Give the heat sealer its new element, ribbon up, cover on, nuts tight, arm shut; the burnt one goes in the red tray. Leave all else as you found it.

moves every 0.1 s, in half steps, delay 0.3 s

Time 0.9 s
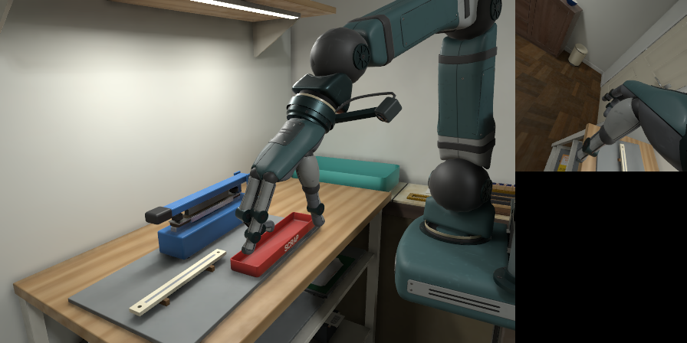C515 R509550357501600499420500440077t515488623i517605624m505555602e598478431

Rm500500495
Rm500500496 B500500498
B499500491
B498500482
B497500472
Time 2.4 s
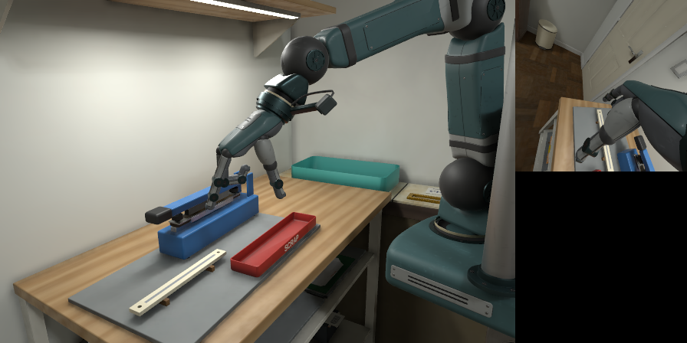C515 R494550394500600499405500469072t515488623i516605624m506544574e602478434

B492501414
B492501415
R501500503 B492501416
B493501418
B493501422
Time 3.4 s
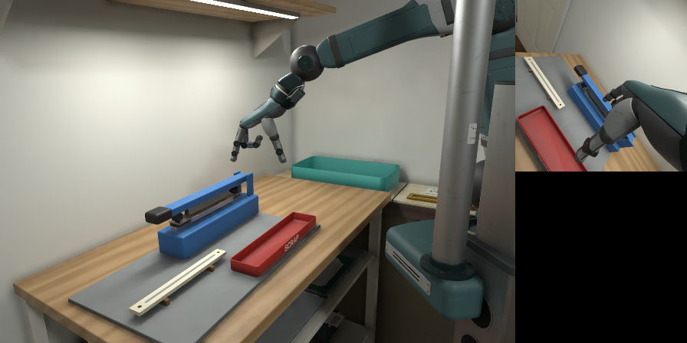C515 R501550463500600499404500527072t515488623i516605624m506544574e613478437

R500500498 B496500460
B497500469
R500500500 B498500477
B499500486
R498498498 B499500494
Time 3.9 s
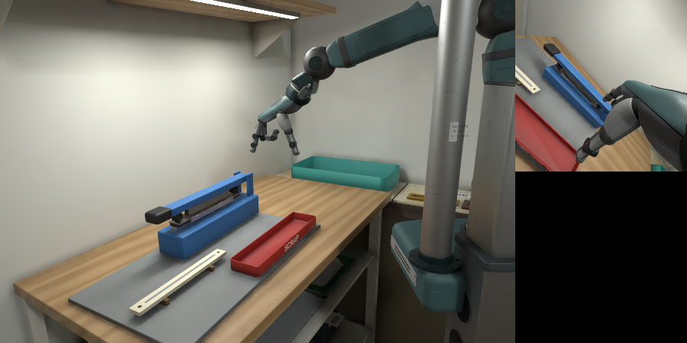C515 R511550482500600499410500544072t515488623i516605624m506544574e617478436

B491500499
B479500501
B464500501
B453500502
B444500502
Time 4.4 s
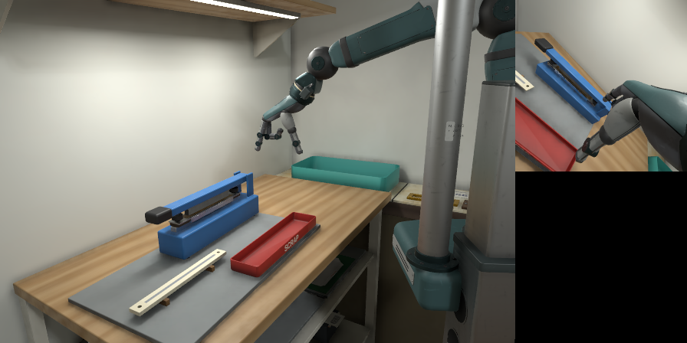C515 R513550484500600499412500548072t515488623i516605624m506544574e617478435

B438500502
R502500500 B434500502
B435500502
B439500501
B447500500
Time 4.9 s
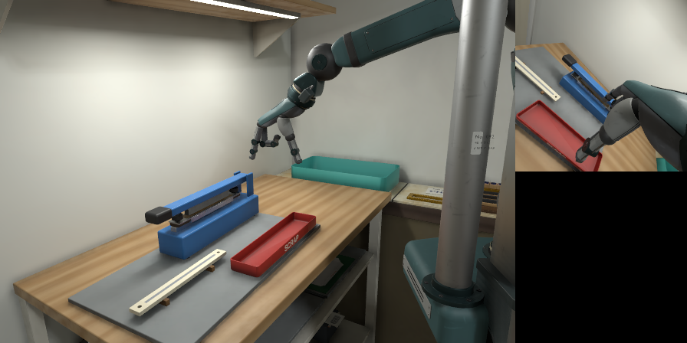C515 R509550457500600499412500547072t515488623i516605624m506544574e614478410

B457500500
B468500500
B482500500
B494500502
B501500506
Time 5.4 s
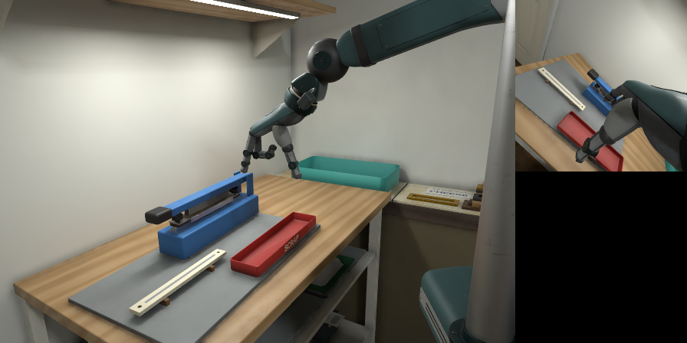C515 R506550429500600499412500547072t515488623i516605624m506544574e610478381

B503500514
B503500524
R500500498 B504500534
R500500498 B505500542
B506500550
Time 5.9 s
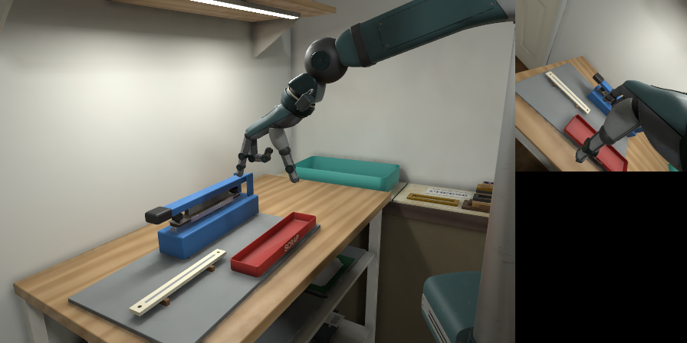C515 R503550423500600499410500544072t515488623i516605624m506544574e609478376

B507500558
R498500498 B508500565
B509500570
B509501575
B510501579
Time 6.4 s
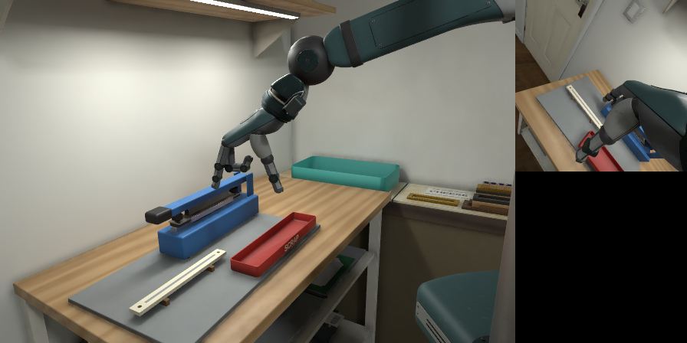C515 R494550405500600499404500528072t515488623i516605624m506544574e606478378

B510501582
B510501584
B510501586
B511501586
B511501584
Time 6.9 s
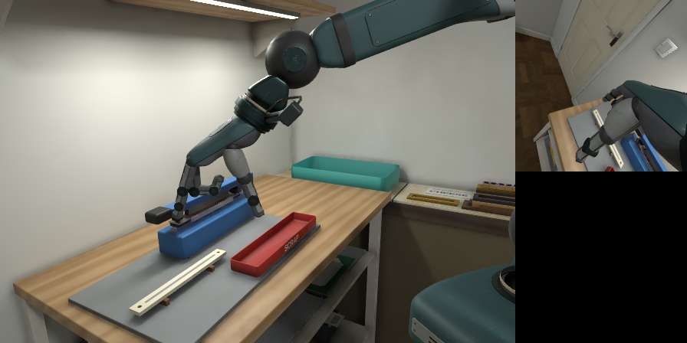C515 R485550373500600499400500500072t515488623i516605624m506544574e601478379

B510501582
B509501579
B509501575
B509501570
B508501564
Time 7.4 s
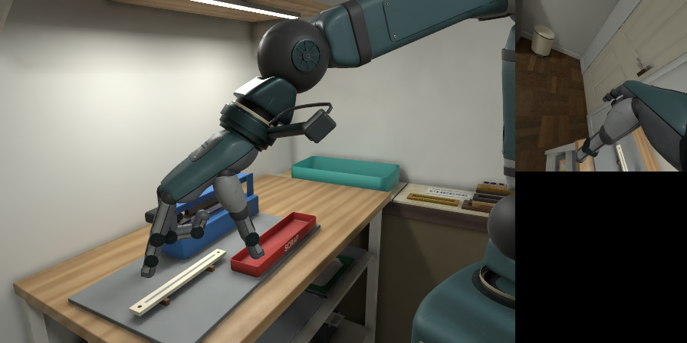C515 R486550338500600499405500470072t515488623i516605624m506544574e595478378

B507500557
B506500550
B505500543
R501500502 B504500535
B503500526
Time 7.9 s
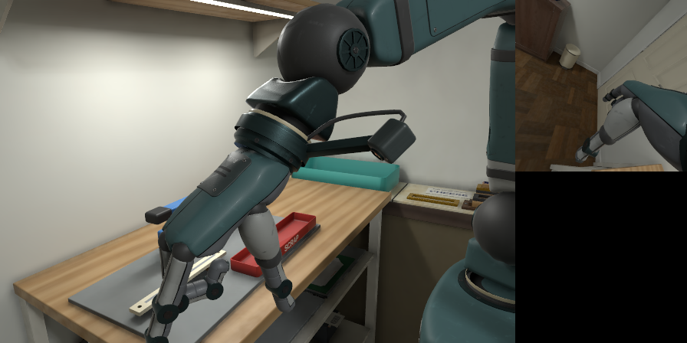C515 R494550312501600499414500448072t515488623i516605624m506544574e590478376

B502500517
R498500501
hold
hold
hold
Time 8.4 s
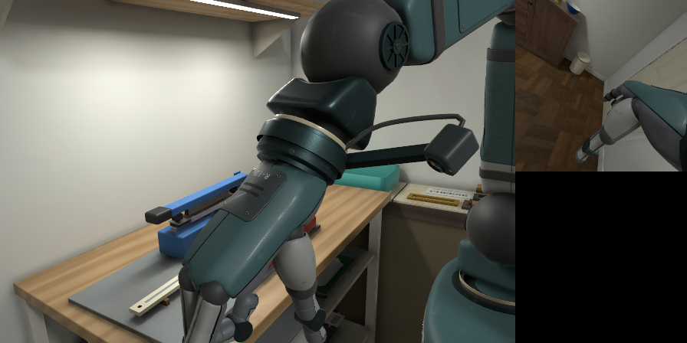C515 R499550301501600499420500440072t515488623i516605624m506544574e588478375

R493500523498504504500t500504501i500492501
R485500549494510509500t500512501i500483501
R478500579491518512500t500511501
R473500597491522515500t500513500i500487500
R469500606490524518500t500512500
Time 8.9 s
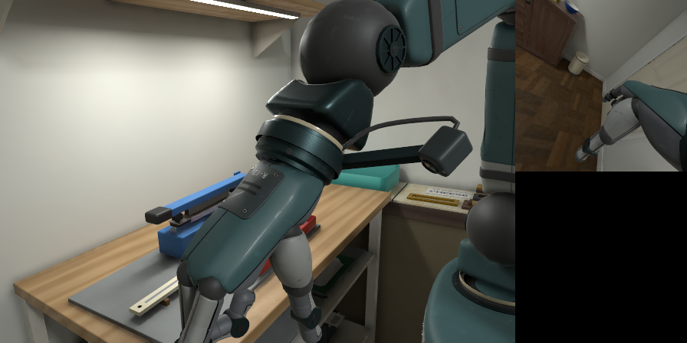C515 R498550304499600498419498442067t515490624i516601625m506544574e589478376

R469500610491526520500t500513500i500493500
R468500611492526521500t500506500i500494500
R468502611492526521500t501521498i501476497m500500498
R466504613494528520500t500505500i500494500m500499500
R466506613495528522500t501525495i502478495m500500498
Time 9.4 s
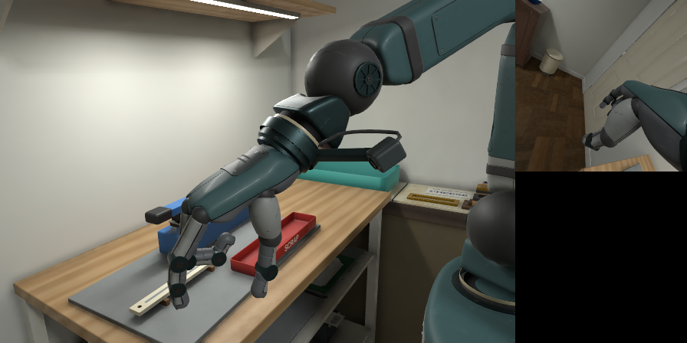C515 R491550329483598491410480460039t515509624i516583625m506544574e599478383

R466508613496528521500t499493501i499512502m500500501
R468510611498526523500
R469514610499526522500
R469518610499526522500
R467520610499526522500
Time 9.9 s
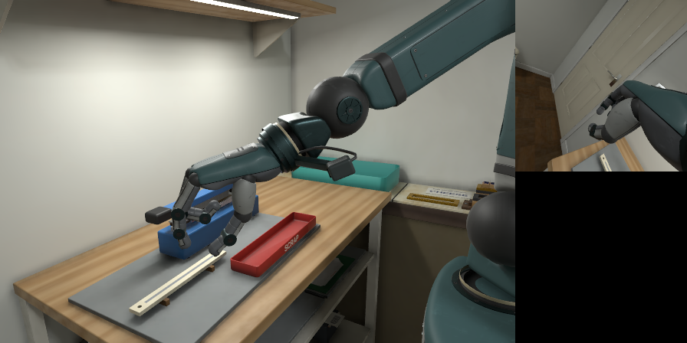C515 R482551356463592492409462484017t515524623i516569625m506544573e606478384

R467524610502526522500
R468526609504524521500
R470528608504524521500
R469532606504524521500
R469536606505522523500
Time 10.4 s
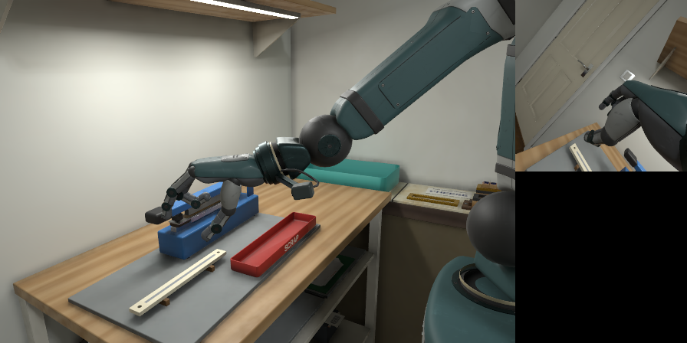C515 R473556383445583502417445504033t515513625i515580626m506544574e600478382

R471538605506522522500
R471538605505520520500
R470538603505520520500
R470538603508518521500
R469538602508518521500
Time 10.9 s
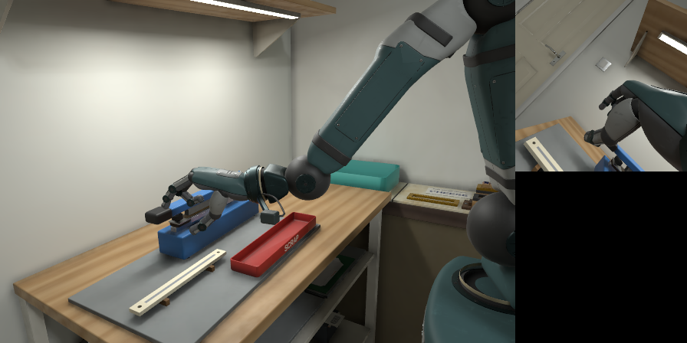C515 R465564409432571516431430517034t515513625i515580626m506544574e580479385

R473536597509516518500
R478530579507512515500
R485520556505508511500
R493510530
R500504512501502502500
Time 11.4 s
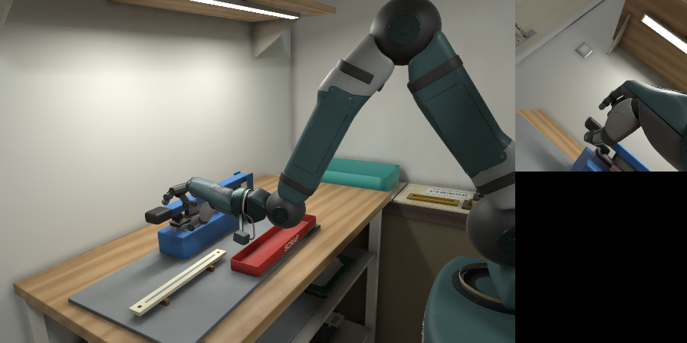C515 R456573434424558531446418521034t515513625i515580626m506544574e557489397

hold
hold
hold
R484502508
R469506514
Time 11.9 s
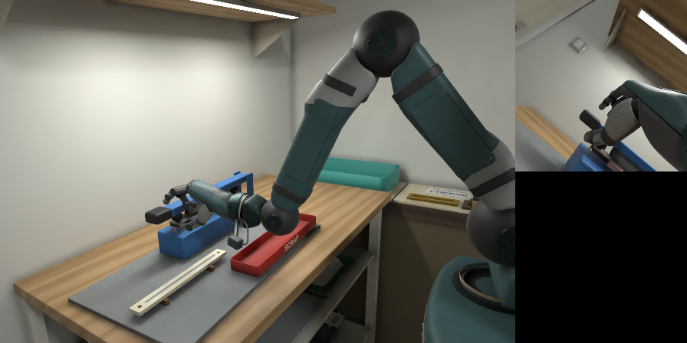C515 R455574439423555534450416522034t515513625i515580626m506544574e552493401

R458512519
R456512520t500508500i500494500
R459510518t500515500i500488500
R467508515i500487500
R482504509t500512499i500487499
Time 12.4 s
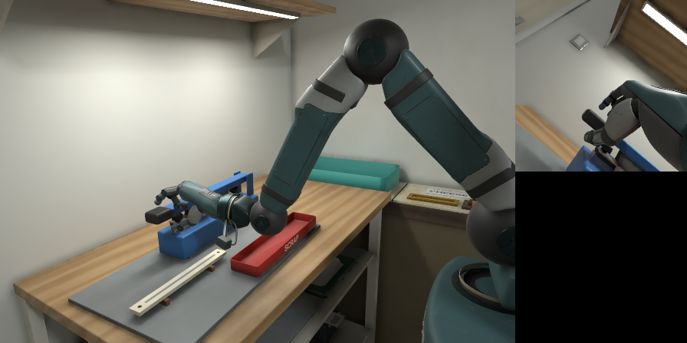C515 R448576443423555534450416522033t515513625i515580626m506544574e548496403

Rt501504499i501495499
R497502502t501510497i501491497m500500497
Rt501516495i502485495
Rt501516496i502486496m500500497
Rt501517496i502485496m500500497
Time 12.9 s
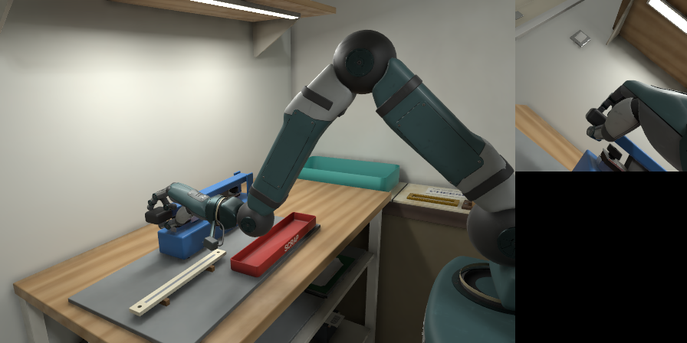C515 R443577445423554534450416522019t515523625i515570626m506544574e544500405

Rt501515497m500500497
Rm500500497
R500496500
R501476502492500502500m500500497
R500448504484500505500
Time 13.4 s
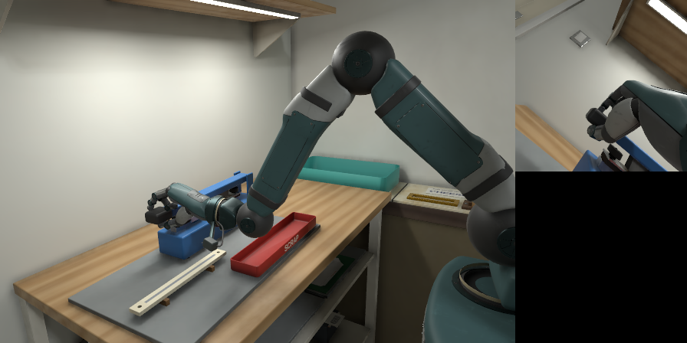C515 R443577445423554534451416522017t515524624i515569625m506544569e544500405

R505410509477500509500t501518496i502488497m500500497
R511392514470502509500
R514388522465502512500m500501497
R520386528466504514500
R521390534466506514500
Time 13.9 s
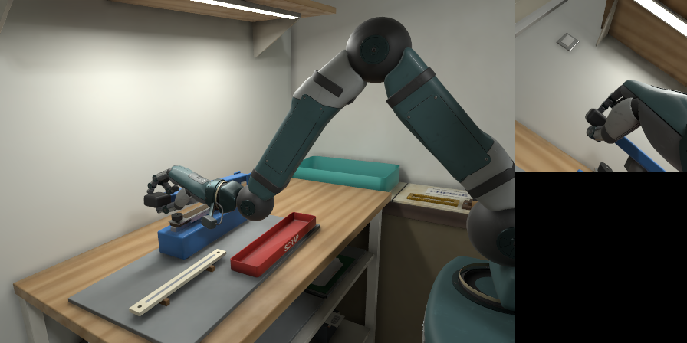C515 R443565446420553528456416532018t515522624i515567625m506544565e549495403

R524394539468506513500
R530398545468508513500
R533402550466508514500
R535406553467510515500
R538410559467510515500
